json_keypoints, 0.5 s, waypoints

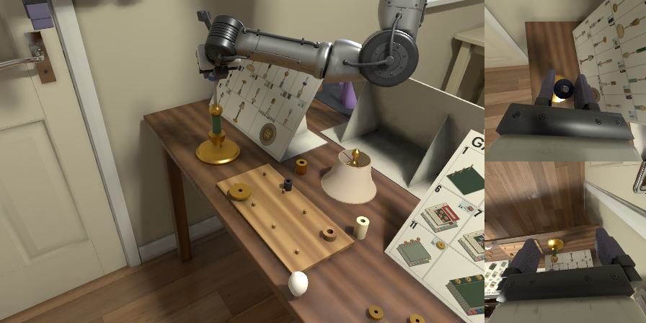R 633 -225 408, 0 0 -100, 0 -100 0, 94. L 283 -82 263, -20 -72 -67, -96 27 0, 33. Base. Camera 688 705 615, -43 -68 -59, -85 53 0
{"right": {"points": [633.4, -225.0, 527.8, 633.4, -168.1, 407.8, 633.4, -282.1, 407.8]}, "left": {"points": [306.4, 4.0, 342.5, 257.1, -75.1, 262.5, 308.0, -89.2, 262.5]}, "base": [0.0, 0.0, 0.000]}

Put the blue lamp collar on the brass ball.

{"right": {"points": [633.4, -225.1, 527.9, 633.5, -168.1, 407.9, 633.5, -282.1, 407.9]}, "left": {"points": [306.6, 4.7, 267.6, 259.1, -74.8, 187.4, 306.8, -88.0, 187.5]}}
